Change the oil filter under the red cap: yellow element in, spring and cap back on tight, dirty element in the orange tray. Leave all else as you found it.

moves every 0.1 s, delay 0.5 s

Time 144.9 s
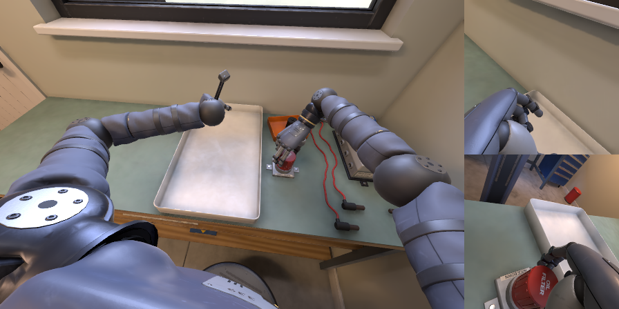C551 R551625347500600501417500444067t515506625i524587626m507588626r490540566l479539560e577566288 L490602395547562563580500440039t515491625i515416625m506456574r490460566l479460559e411578328 E526551

R499500499500504500500t500504500i500495500m500494500
R500500500500509500500m500494500e514499496
R501500500500516500500t500499500i500495500m500500499
R502500500500526500500t501509499i499496499m500495498l500500499
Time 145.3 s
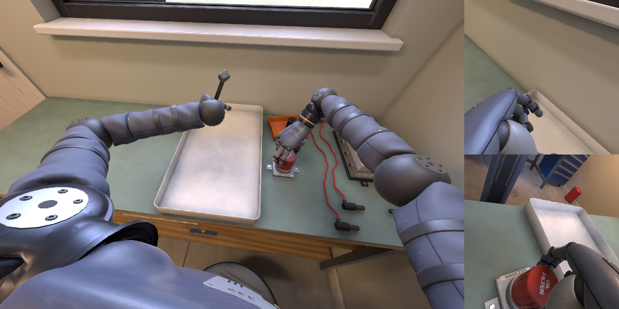C551 R551625347500600500417500445060t515509625i524584626m507583626r490540566l479539560e577566288 L490602395547562563580500440039t515491625i515416625m506456574r490460566l479460559e411578328 E526551

R502500500500536501500t502522497i498490499m499489497r500501498l500500497
R502500501501546501500t503534492i498485497m499483495r500500497e551501469
R501500500501549500500i498484497m499482495
R500499500501546501500t502533492i498481497m500481495r500500497l501501498e537490473
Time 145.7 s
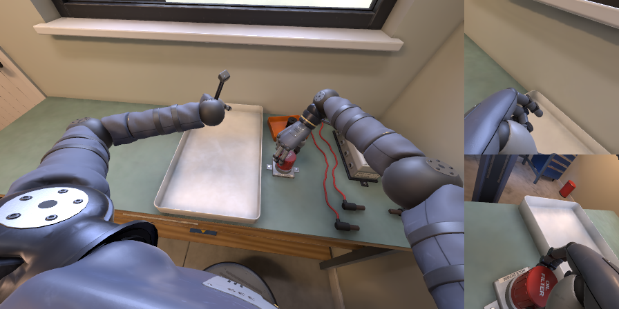C551 R551625347501600500411501454054t515511625i524580626m507580626r490540566l479539560e581566287 L490602395547562563580500440039t515491625i515416625m506456574r490460566l479460559e411578327 E526551

R501499500501543501500r500500497l501501498e527482481
R501500500500539501500m500481495l501501498
R501500500500533500500r500500497l500500498
R501500500500530500500
